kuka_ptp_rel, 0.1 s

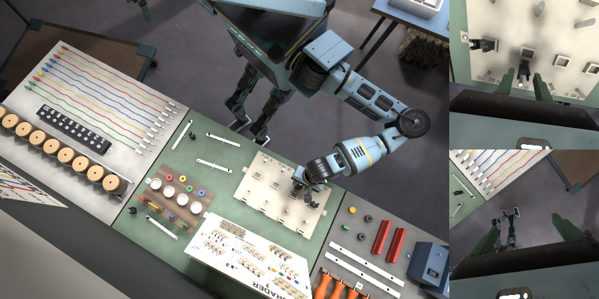R joints 145 67 -84 115 -62 115 -125, 361 -338 381, 0 0 -100, 0 -100 0, 110. L joints 118 109 -111 128 76 -76 40, 279 506 67, 7 3 -100, 34 -94 0, 40. Torso joints 442. Base. Camera 626 446 1107, -20 -23 -95, -76 66 0

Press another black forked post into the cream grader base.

R: PTP_REL {A1 -0.05, A2 0.01, A3 -0.03, A4 0.04, A5 -0.02, A6 -0.04, A7 0.01}
L: PTP_REL {A1 1.14, A2 -0.32, A3 0.26, A4 -0.38, A5 1.33, A6 -2.05, A7 -0.29}
